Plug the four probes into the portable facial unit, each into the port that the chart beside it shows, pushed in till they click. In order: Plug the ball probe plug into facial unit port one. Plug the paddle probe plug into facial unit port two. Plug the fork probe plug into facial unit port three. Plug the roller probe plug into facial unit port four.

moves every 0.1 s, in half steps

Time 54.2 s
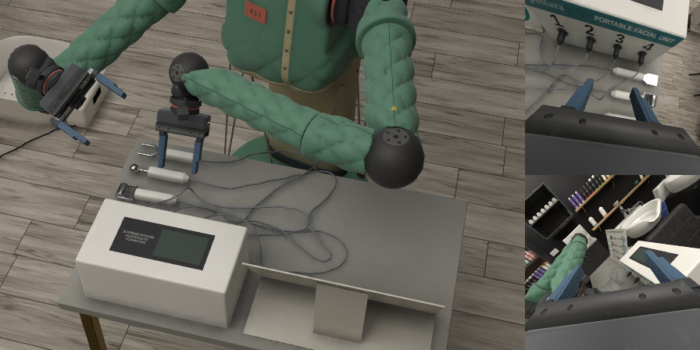C550 R422819559579512439441542431110e359906673 L453870569486580442403500524066e565815532

hold
hold
hold
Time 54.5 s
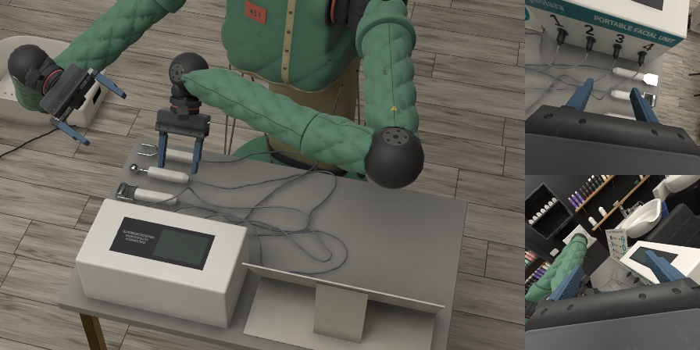C550 R422819559579512439441542431110e359906673 L453870569486580442403500524066e565815532

done
